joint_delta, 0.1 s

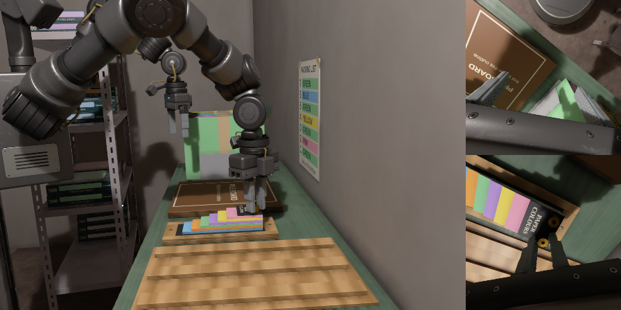R joints -41 137 13 104 -45 23 -147, 481 -479 70, 0 0 -100, 97 24 0, 21. L joints 142 -13 -129 96 -31 45 -155, 455 -48 192, 0 0 -100, 0 100 0, 110. Torso joints 612. Base. Camera 87 -1175 349, 43 88 -20, 89 -45 -4

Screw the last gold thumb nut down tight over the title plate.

R501501497500503502474500 B500500500
